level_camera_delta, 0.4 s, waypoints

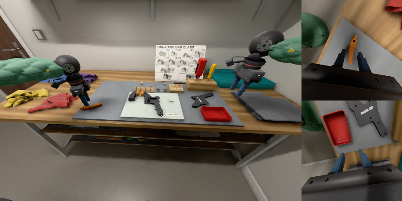R 429 280 426, 0 100 0, 6 0 100, 43. L -366 367 445, 0 100 0, -30 0 96, 36. Base. Head 3 38. Camera 435, 0 63 78, 100 0 0

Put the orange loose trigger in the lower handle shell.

L501537501500499500500 B500500500
